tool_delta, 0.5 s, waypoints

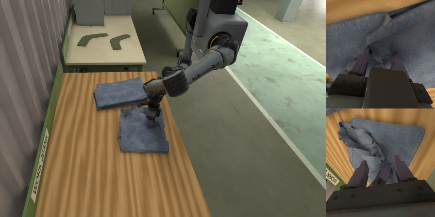R 41 894 1135, -33 89 -31, 86 42 29, 60. L 40 973 1013, -1 100 -1, -29 -1 -96, 53. Base. Camera 1810, 7 64 77, 99 -12 0

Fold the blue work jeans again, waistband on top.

R500501500 L501499502501500500486
